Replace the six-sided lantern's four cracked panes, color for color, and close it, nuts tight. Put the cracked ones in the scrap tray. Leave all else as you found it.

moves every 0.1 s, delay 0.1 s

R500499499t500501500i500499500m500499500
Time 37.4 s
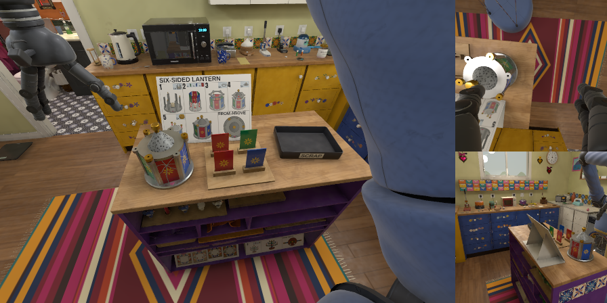C543 R400556356500600499402500482152t500408677i515590678m485590678e510454336

R503500502500503500500t500509500i500491500m500491500
R507503507500509499500t500512500i500488500m500488500e502501502
R511505512500513498500t500511499i500489499m500489499e502497498
R513505514501514498500t500508499i500490499m500490499e503499500
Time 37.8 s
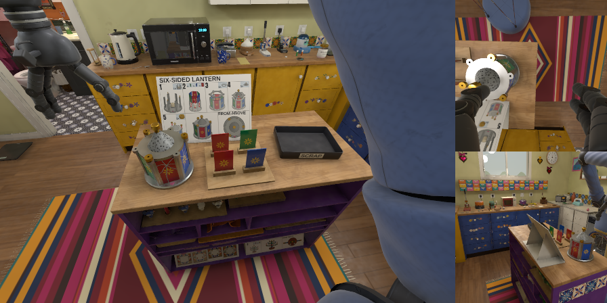C543 R403558360502600499400502494135t500420677i515578678m485578678e511454336

R515505515501515498500t500506500i500489500m500489500e505504506
R515506515500516498500t500506500i500488500m500488500e504504506
R514506515500516498500t500506500i500488500m500488500e502500501
R514506515500516498500t500507500i500488500m500488500e502501501
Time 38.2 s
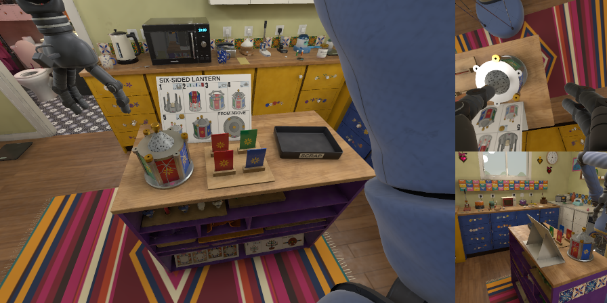C543 R409561367505600499402505518112t500429677i515563678m485563678e513454337

R514506514500516498500t500508500i500488500m500488500e503505507
R514506515500516498500t500509500i500488500m500488500e503509511
R514506516499515498500t500509500i500488500m500488500e503507508
R514506516499515498500t500509500i500488500m500488500e501502502
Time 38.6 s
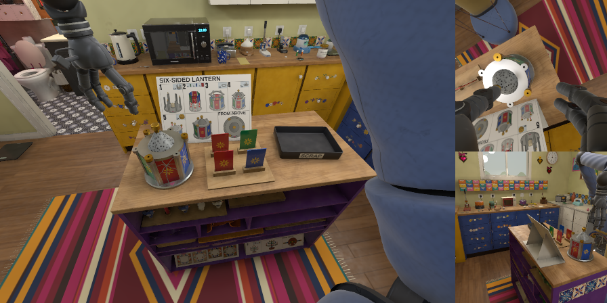C543 R416564374507600496409508542087t500439677i515549678m485549678e515456340

R514505514500516498500t500510500i500488500m500488500e502501502
R514505514500516498500t500510500i500488500m500488500e503506508
R512509513499513498500t500511500i500488500m500488500e503512512
R509515510499510499500t500512500i500488500m500488500e503514514
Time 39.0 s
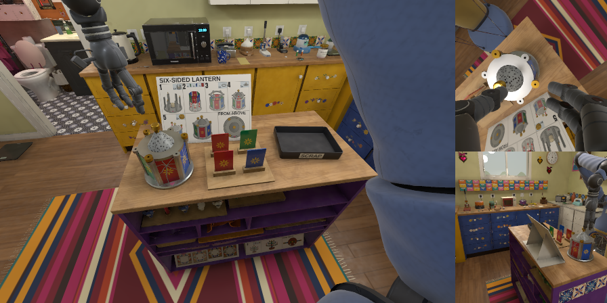C543 R422567381509599493422511561060t500451677i515534678m485534678e517458343

R505518506500507499500t500512500i500495500m500495500
R502517502t500512500i500495500m500495500
R500513498t500512500i500496500m500496500
Rt500505500i500499500m500499500
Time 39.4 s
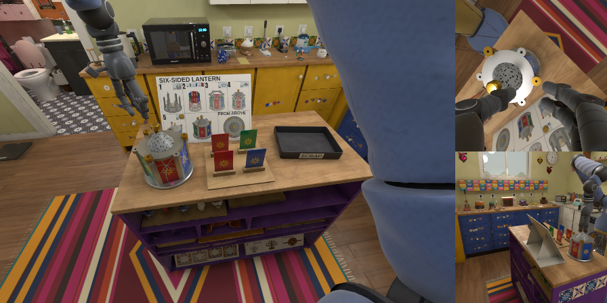C543 R424575383509599492426512566037t500467677i515526678m485526678e519463347

Rt500508498i500492498m500492498
Rt500504500i500499500m500499500
R499499499t500507498i500495499m500495499
Rt500514495i500490497m500490497
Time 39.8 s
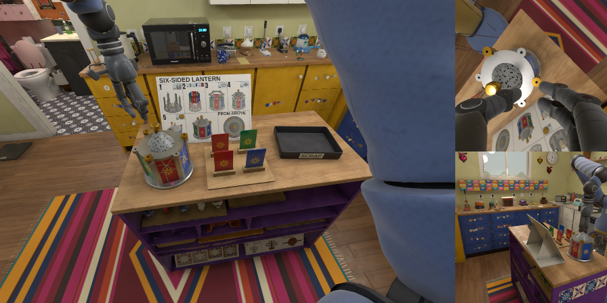C543 R424575383509599492426512566026t500474676i515522677m485522677e519463347

Rt500500501i500502501m500502501
R498498498
Ri500507502m500507502
hold
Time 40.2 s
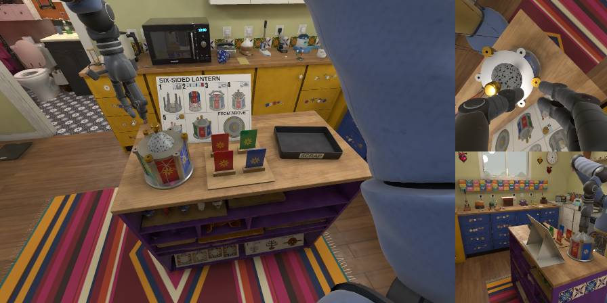C543 R423575383509599492426512566026t500475677i515523678m485523678e518463347

hold
R500500499500501500500
R500504499500504500500
R499509499501507500500
R499514499501510499500
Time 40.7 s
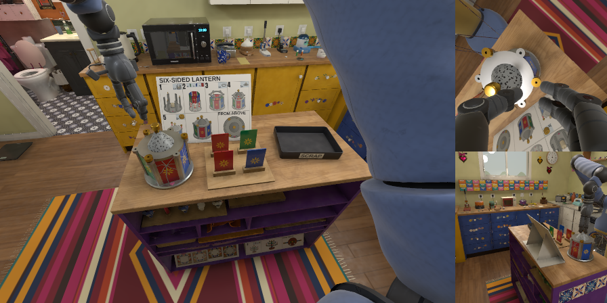C543 R424577383509599492429511569028t500474677i515524678m485524678e519465349

R499517499501513499500
R499518499502514499500e498516511
R500518499501514498500e497515510
R500515499501512499500e497514509
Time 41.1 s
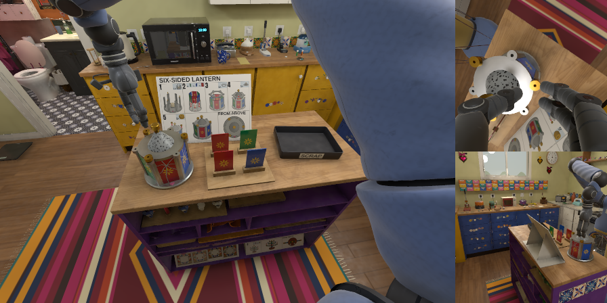C543 R423584383509599493444511582028t500474677i515524678m485524678e518471354

R499511499501509499500
R499505499
R499500499
hold
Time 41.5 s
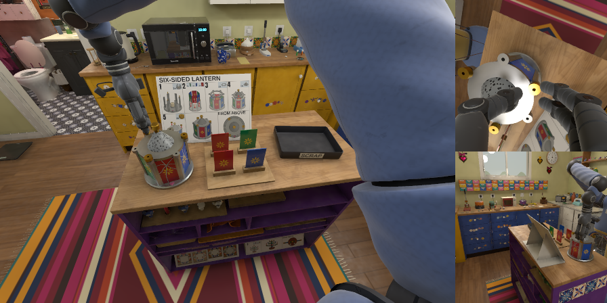C543 R423589383510599492453511588028t500474677i515524678m485524678e518473355

R500499499500501500500
hold
hold
R499503499501501500500
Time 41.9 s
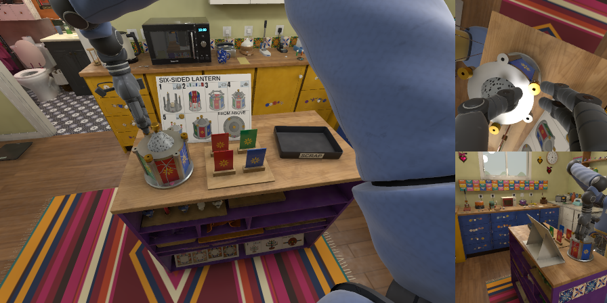C543 R424589383509599492454511588028t500474677i515524678m485524678e518473355

R499507498501503500500
R499510498
R499511499
R500507499
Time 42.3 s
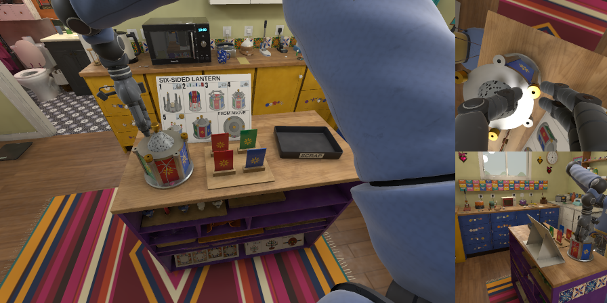C543 R423593383509599492456511589028t500474677i515524678m485524678e518476357

hold
hold
R499498498
hold
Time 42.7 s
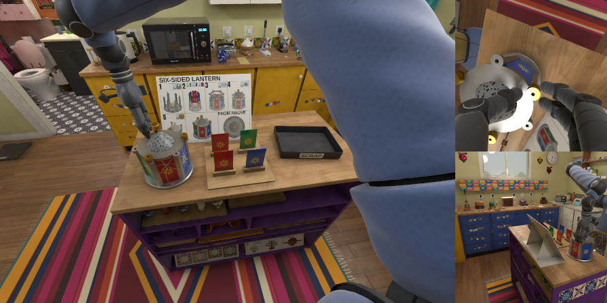C543 R423594383509599493456511589028t500474677i515524678m485524678e519477358

hold
Rt500506500i500495500m500495500
hold
Rt500506500i500495500m500495500
R499499499500496501500t500503499i500498499m500498499
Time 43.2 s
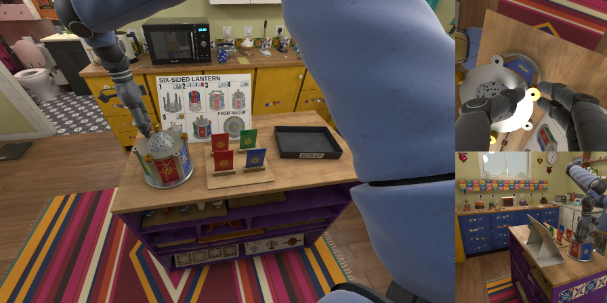C543 R423594383509599493456511589018t500480677i515521678m485520678e519477358

R499499499498478502500t500508497i500494498m500494498e496493495
R500499499497460502500m500495498
R500498499496452503500t500508497i500494498m500495498e491485486
R500498500496450503500t500508497i500494498m500495498
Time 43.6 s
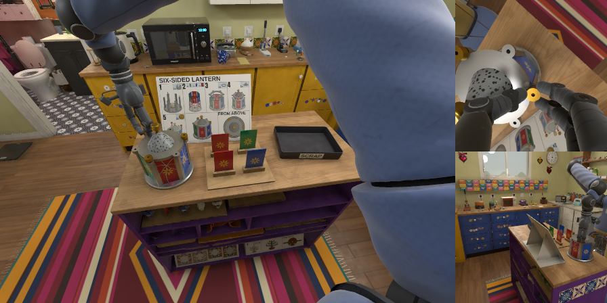C543 R424594383509599492417512555013t500482676i515518677m485517677e517471353

R500499500496450503500t500508497i500494498m500494498e490485485
R499498500495450503500t500509496i500493498m500493498
R499498500495450503500t500509496e489485484
R499499500495449504500t500511496i500492498m500492498
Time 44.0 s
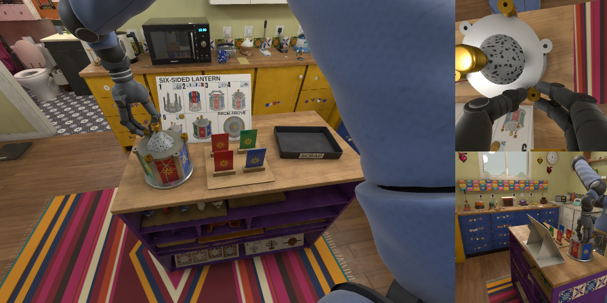C543 R424594384510599493402508480012t500483676i515517677m485517677e512464346

R498498499496448504500t500510497e488486482
R498499499496448504500i500493498m500493498
R498499499495447503500t500508497i500495498m500494498e485487480
R498499499495446503500t500507497i500496498m500496498
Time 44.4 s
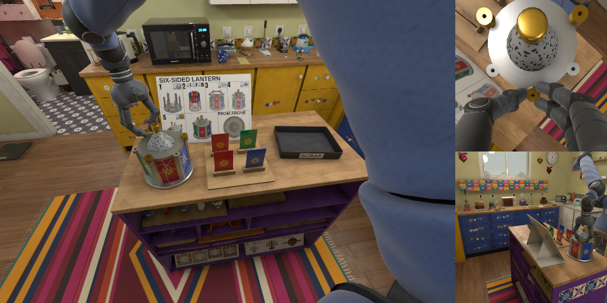C543 R423594384510599493448499415011t500483676i515517678m485516677e507457337

R498499498495446504500t500505498i500497498m500497499e484489479
R498499498495445504500i500497499
R499499498495447504500
R499499498496454503500t500506498i500496498m500495498e491497491
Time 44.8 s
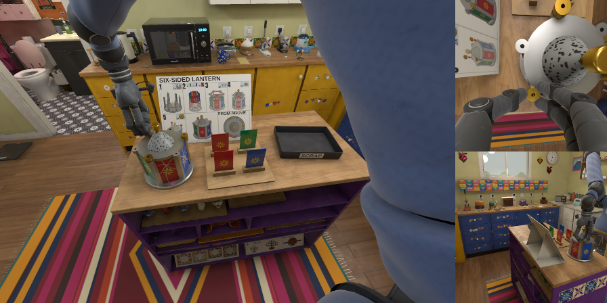C543 R423594384510599494528491405012t500482676i515517678m485517677e500451327

R499499498496459503500e495500496
R499499497496460503500e499502502
R499499497497461503500t500507498e500503503
R500500497497461503500i500495499m500494498e499502502
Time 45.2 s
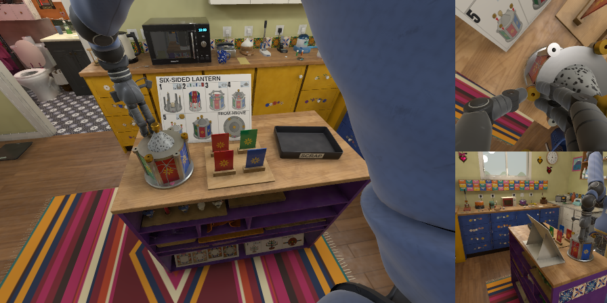C543 R422594384509599494579489440012t500482676i515517677m485517677e499450325

R500499497496461502500e499503504
R500499497496462502500e498503504
R500500498496461502500i500496498m500495498e499503503
R500500498497461502500t500506498i500497499m500496499e500504504
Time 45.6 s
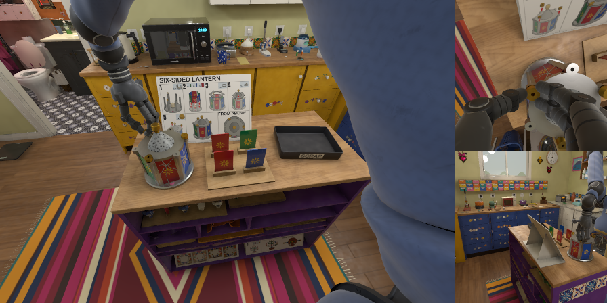C543 R422594384509599494600491497012t500482676i515517678m485516677e499450325

R500500498497462503500t500505498i500498499e499503502
R500500498496461503500e500503503
R501500498496461502500m500496498e499503504
R501500498497461502500e499502502
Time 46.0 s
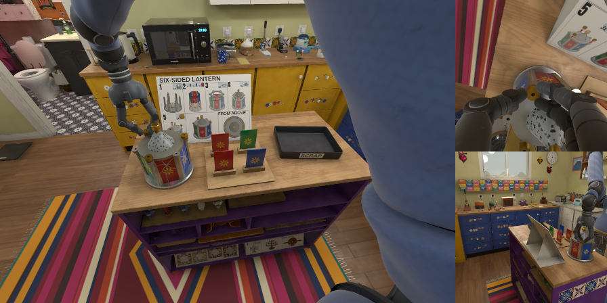C543 R422594383509599493584496555012t500482676i515517677m485516677e500450325

R500500498497461503500e500503503
R501499498496461503500t500507497i500497499m500495498e499503502
R501499498496461502500t500508497i500496499m500494498e499503503
R500500499497469502500i500495499
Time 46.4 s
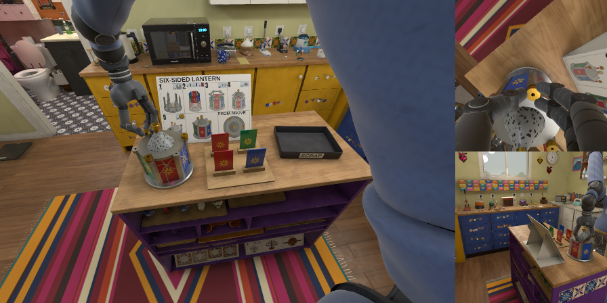C543 R423594383509599493537503593012t500482676i515517677m485516677e500450325

R500499499499485501500t500509497m500493498
R500499499500496500500
Rm500494498
Rt500507497i500496499
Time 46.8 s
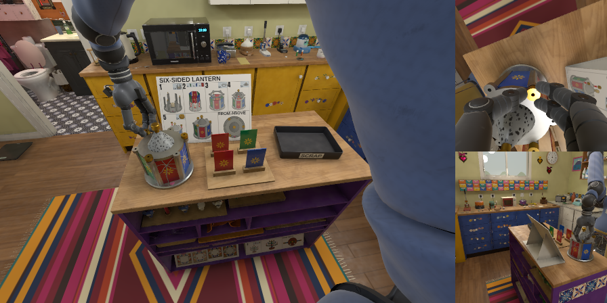C543 R423594383509599493524505597012t500482676i515517677m485516677e499449324

Rt500504499i500498500m500497499
R500498499t500501500i500499500m500499500e503504507
R499497499501508499500t500499500i500501500m500501500e509507515
R499496499502525498500t500498500i500503500m500503500
R499494499503538498500t500497500i500504500m500504500
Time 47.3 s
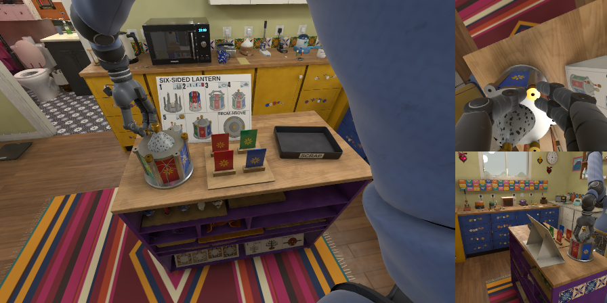C543 R423593383509599493534503594015t500481677i515518678m485518678e503451329

R499492499505546497500t500495500i500506500m500505500
R499491500505552496500t500495500i500505500
R498494500505555496500m500503500
R499498500505555496500
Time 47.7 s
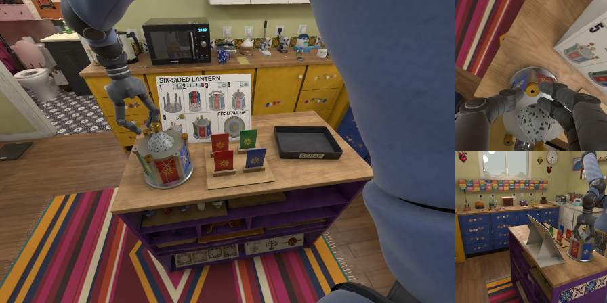C543 R422590383508599494589495546026t500475677i515524678m485523678e509456337

R499500500505553496500
R499499500505553496500
R500499499505552496500
R500500500505552496500e504519517
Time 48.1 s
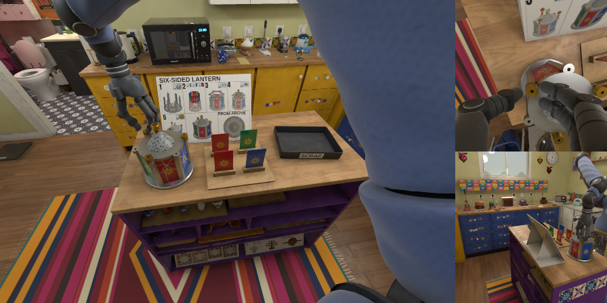C543 R422590384509599494593489464027t500474677i515524678m485524678e513463346

R500500500505551497500
R500499499505550497500
R501499499504548496500e500513510
R501499499503543497500
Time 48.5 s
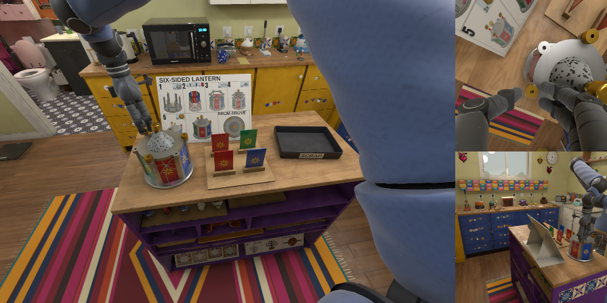C543 R423590384509599494539491408027t500474677i515524678m485524678e516470352

R500499498504540497500e500512509
R500500499504542497500
R500499499504546497500
R501499499504549497500e501517511
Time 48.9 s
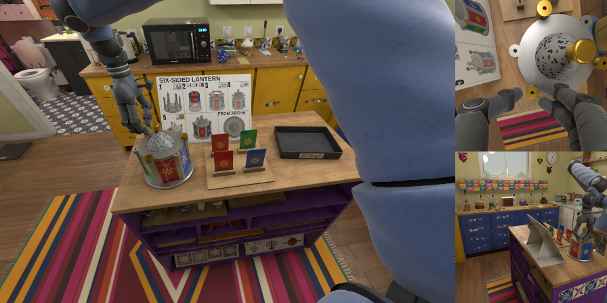C543 R423590384509599494474496404027t500474677i515524678m485524678e519476357

R501499498504548496500
R500499497504548496500
R500499497504548497500
R500499498504547497500e501515509
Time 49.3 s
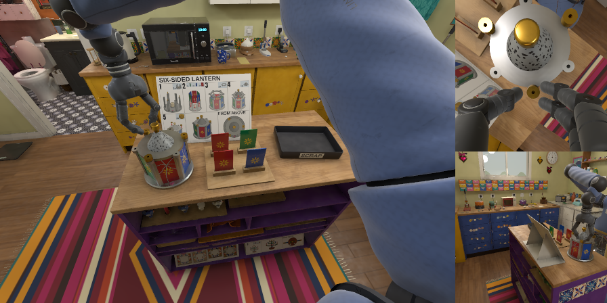C543 R424590384510599493415505448027t500474677i515524678m485524678e521483362

R500500498504545497500
R499499497504542497500e498506503
R499500497504541497500e497500500
R499501497504541497500e497497498
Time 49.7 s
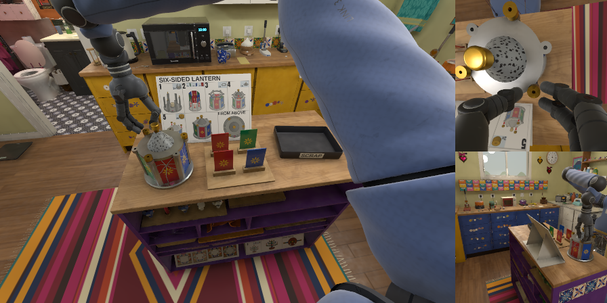C543 R424590383509599493401510514027t500474677i515524678m485524678e521485363

R499505498504540497500
R498506498504542498500e500514507
R498506498504544498500e501516509
R499505499504542497500e500516508
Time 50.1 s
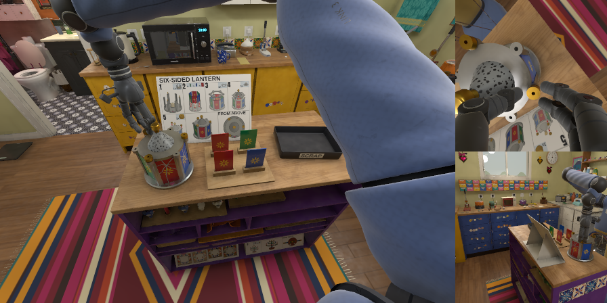C543 R423592383509599493431511571027t500474677i515524678m485524678e521489365

R499503498502525498500e499511505
R500500498501508500500
hold
hold
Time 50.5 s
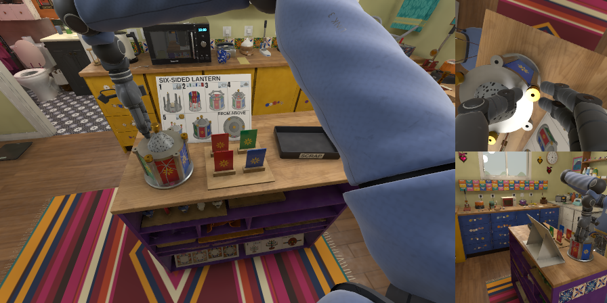C543 R424594383509599493457510590027t500474677i515524678m485524678e522491367

hold
hold
Rt500505500i500496500m500496500e495498497
Re494494495
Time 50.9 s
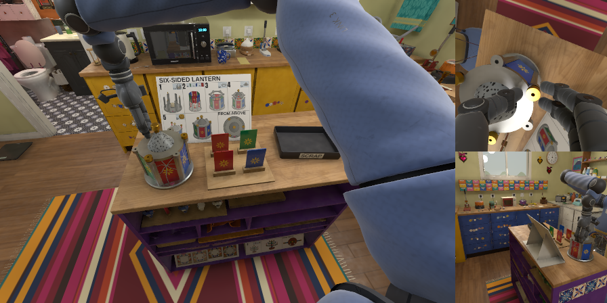C543 R423594383509599493456510589026t500475677i515524678m485523678e522491366

R499499499t500505500i500496500m500496500e495495496
R499499499499496500500t500504500i500496500m500496500
R499499499498479501500t500503499i500498500m500499500
R500499499497461502500t500509496i500493498m500494498
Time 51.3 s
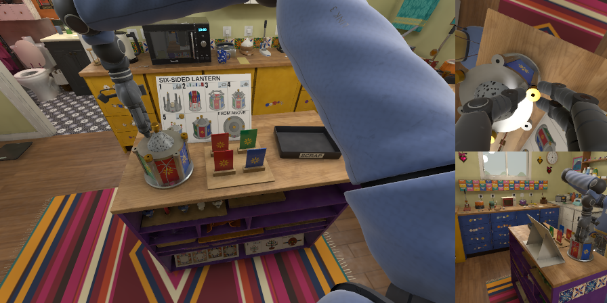C543 R423594383509599493444511582016t500481677i515519678m485519678e521488365

R500499500496454503500t500515494i500489496m500490496e495487492
R500499500495453503500
R500498500496452503500m500491497
R499498500496452503500e494486490
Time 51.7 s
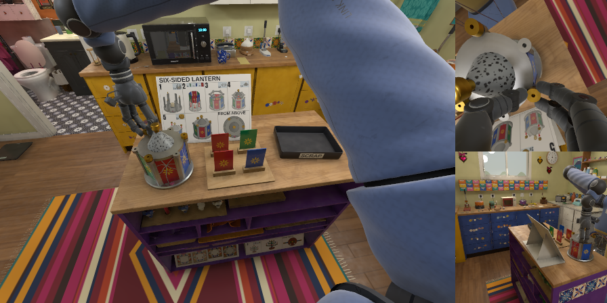C543 R424594383510599493403511523012t500483676i515517677m485517677e520482361

R499498500495452503500t500511496i500492497m500492498
R499498500495451503500m500493498e492485488
R498499500496450503500t500510496i500493498
R498499500496450503500t500509497i500494498m500494498
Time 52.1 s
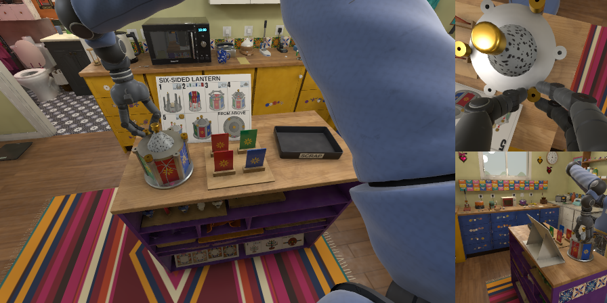C543 R424594384510599493414505449012t500483676i515517678m485517677e517474355

R498499499495451503500t500508497m500495498e491485486
R498499499495450504500t500507498i500495498m500495499
R498499498495448504500
R498499498495447503500t500506498m500495499e488484482
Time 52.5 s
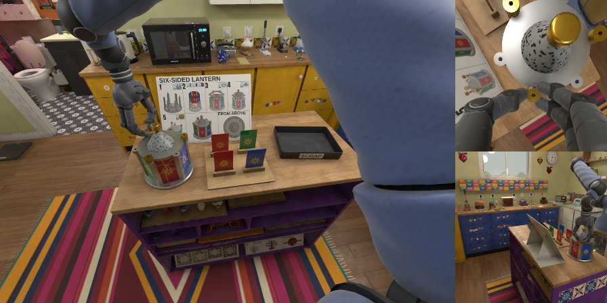C543 R423594384510599493475496403012t500483676i515517678m485517677e513467349

R498499498495448503500i500496498m500496498
R498499497495448504500t500505498
R498499497495446504500t500504499i500497499m500497499e488486481
R499499497495445504500
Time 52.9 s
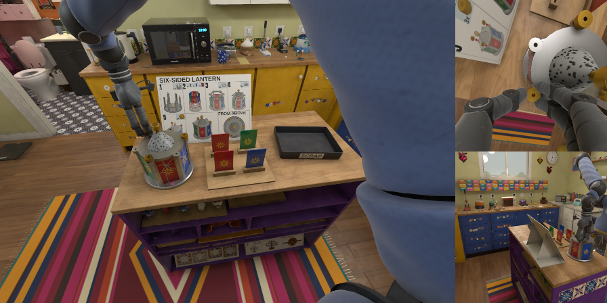C543 R422594384510599494554489417012t500483676i515518678m485517677e508459339

R499499497495445504500t500506498i500495498m500495498
R499500497495446504500e486489480
R500500497495445504500i500496498m500496498
R500499497495449503500t500505498
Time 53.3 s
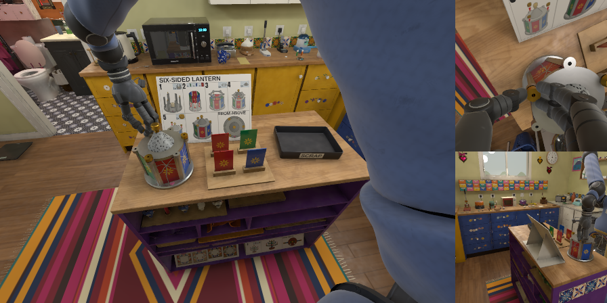C543 R422594384509599494599490488012t500483676i515517677m485517677e502452329

R500499497496456503500
R500499498496460503500t500507497i500495498m500494498e495498495
R501499498496461503500t500508497i500493498m500493497e499502502
R501499498496461503500t500509497m500492497e501503505
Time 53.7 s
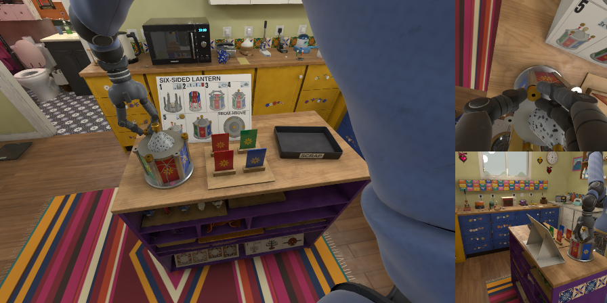C543 R422594383509599493586496551012t500483676i515517677m485517677e500450325

R501499498497461503500e500502503
R501499499497461502500e499502503
R501499499496461502500m500493498e499503503
R501499499496465502500i500495499m500494498e499503503
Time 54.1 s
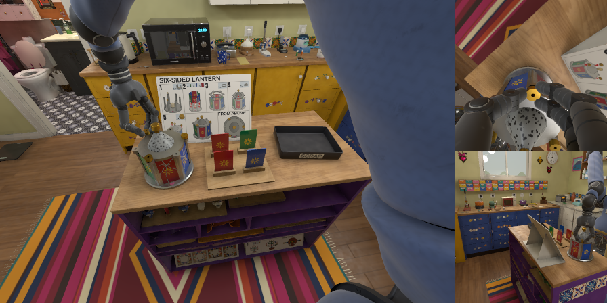C543 R423594383509599493541503591012t500482676i515516677m485516677e500450326

R500499499498479501500t500509497m500495498
Rt500508497i500496499
Ri500497499m500496498
Rt500507497
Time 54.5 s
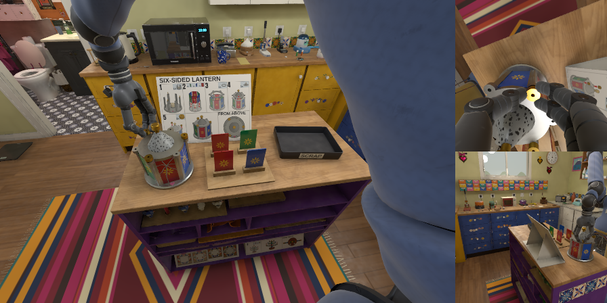C543 R423594383509599493524505597012t500482676i515517677m485517677e500450325

Rt500505498i500498499m500497499
R500498499t500501500i500499500m500499500e503504506
R500497499501504500500t500499500i500501500m500501500e508506512
R499496499502520499500t500498500i500502500m500502500e511509518
R499495499503535498500t500497500i500504500m500503500
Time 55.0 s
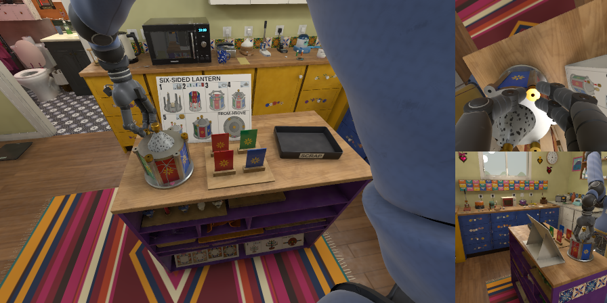C543 R423593383509599493537503593016t500480677i515518677m485518677e503452329

R499493499504544497500t500495500i500505500m500504500
R499491499504550496500t500495500i500505501m500504500
R498493500505554496500m500504501
R499497500505555496500
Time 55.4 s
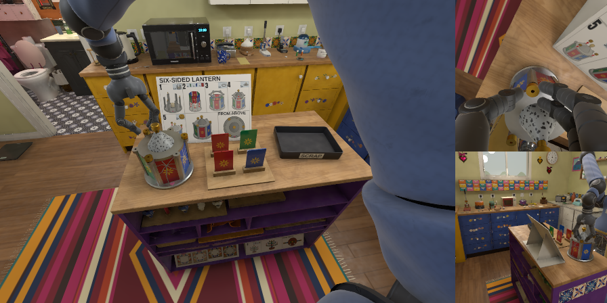C543 R422590383509599493591495542026t500475677i515523678m485523678e509456337

R499499500505554496500
R499500501505553496500
R500500500505552496500
R500499499505552496500
